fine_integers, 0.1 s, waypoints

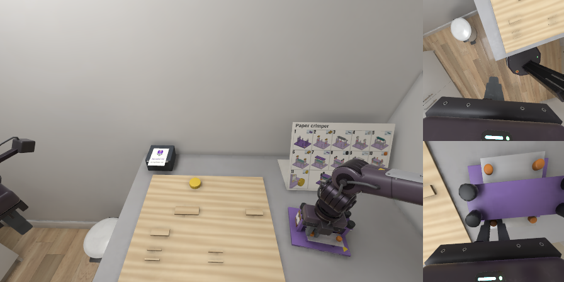R 325 -450 74, 1 0 -100, -50 -87 0, 15. L 442 266 350, -1 0 -100, -71 -70 1, 0. Base. Camera 135 -28 735, 73 -25 -64, -32 -95 0
32491,-44951,7411,30327,-8157,104,1511,44201,26622,35001,28942,-12100,-102,0,0,0,0

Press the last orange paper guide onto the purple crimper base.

32482,-44953,6848,30333,-8170,1,892,44238,26592,35002,28957,-12076,-170,22,-10,1,4
